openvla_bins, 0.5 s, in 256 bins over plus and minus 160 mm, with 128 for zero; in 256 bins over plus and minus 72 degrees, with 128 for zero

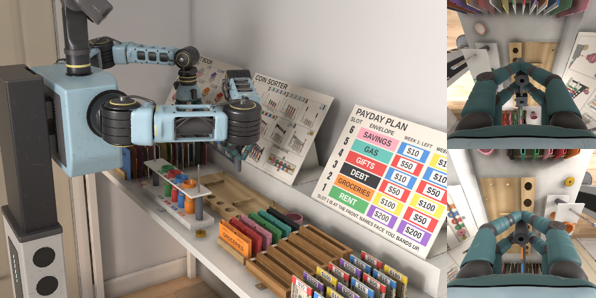R 44 16 1709, 1 94 34, -85 18 -49, 0, tips 19 -6 130, 19 7 130, -19 9 131, -19 -8 131. L -115 -89 1944, 1 94 34, 85 -19 49, 0, tips 19 5 131, 19 -8 131, -19 -8 131, -19 9 131. Base. Camera 788, 0 -94 -34

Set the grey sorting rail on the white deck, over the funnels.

63 104 80 128 127 127 1 128 128 128 128 128 128 128 128 128 128 128 128 63 105 80 128 128 128 1 128 128 128 128 128 128 128 128 128 128 128 128 128 128 128
